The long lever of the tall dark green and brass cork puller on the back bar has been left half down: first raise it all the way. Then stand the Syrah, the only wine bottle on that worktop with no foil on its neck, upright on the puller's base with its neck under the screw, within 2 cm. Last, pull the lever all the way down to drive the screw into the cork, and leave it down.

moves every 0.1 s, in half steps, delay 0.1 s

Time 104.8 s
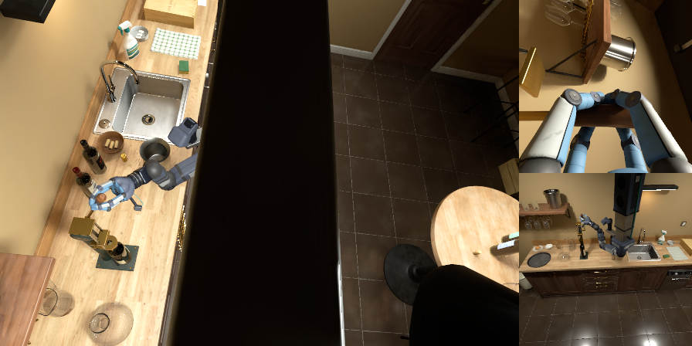C562 R411779347437469429489413548004t500488644i508499643m500508642r493499642e458864407

R570550503504498539500t500508496i495505498m500487492r511501493
R565556504505498541500t500507496i495505498r510501493
R562560503505498541500i496505498m499488493r510501494
R558566504506498538500t500506497m499489493r509501494
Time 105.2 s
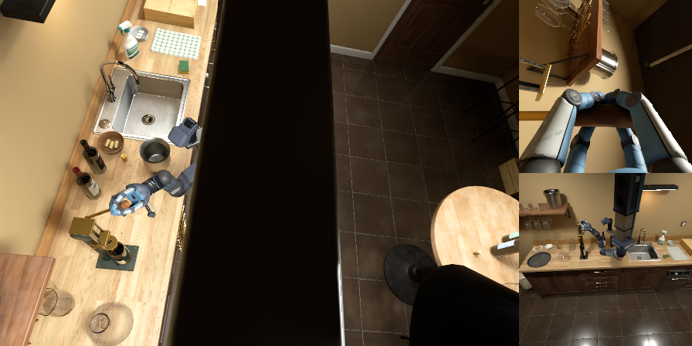C562 R426789346449454427514412546004t500488645i508499644m500508643r493499642e469883409

R552568506507496537500i496504498
R545568507513494538500m499489494r509501495
R539568506517492537500t500506497m499490494r508501495
R535570507518490534500i496504498
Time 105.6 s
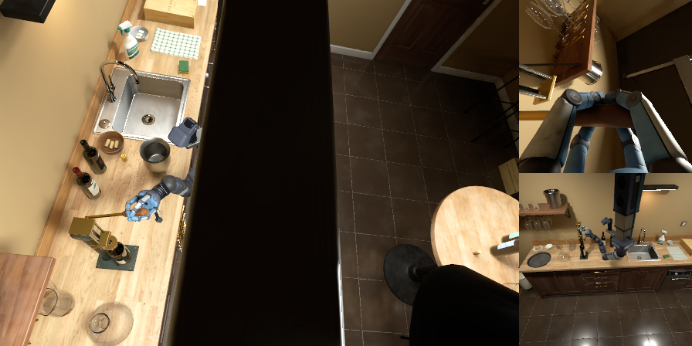C562 R437802345465447423536416541005t500488645i509499644m500509643r493499642e475895418

R532574506519490533500t500505498i497503499m500490494
R526576505522494533500r508500495
R522578506523494535500
R518580507522496533500t500504498i497503499m501491495r507500496
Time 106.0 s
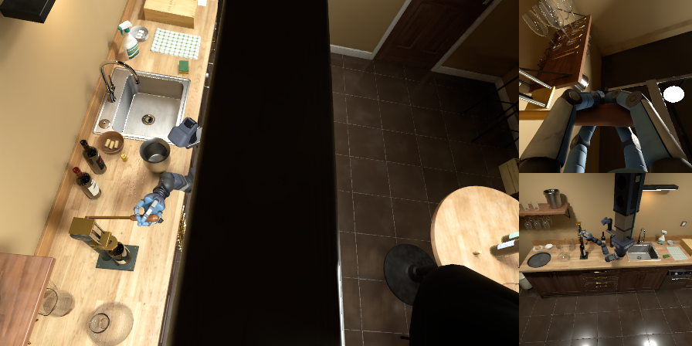C562 R443816344481452414553422532006t500487646i509500645m499509643r492500642e477900426

R512580506524496532500i498503499m501492496r505500497
R508582507524498532500t500503498i499502499m501493496r504500497
R503580508523500535500r504499498
R498582507523500535500t500502499
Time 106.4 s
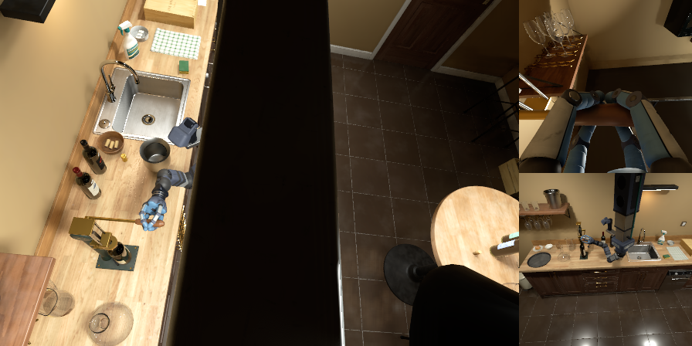C562 R446832344493463408570433522007t500487645i510500645m499510643r491500643e478902432

R495580506524502532500t500504498i496502498m502490495r504500498
R490580507524504532500t500506497i494502497m503488493r507500497
R485580506522504533500r508500496
R480578507522504533500t500507497m503487493r509500496
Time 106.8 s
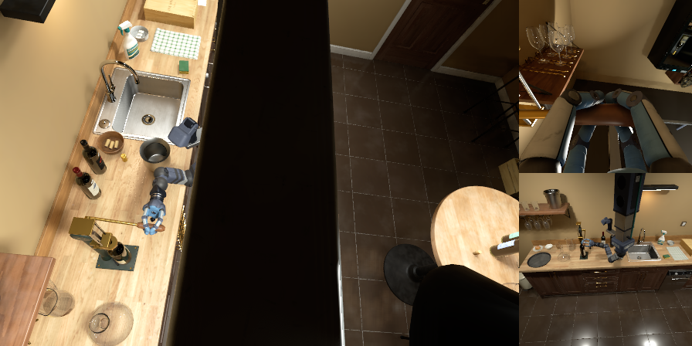C562 R445848344499477403585449512007t500487645i509500644m498510643r490500643e477903435

R476574508521506532500r509500495
R474568509520506530500
R474562509517508527500t500504498i496501499m504487493r508500496
R476554508515508524500t500503499i497501499m504489494r507500497
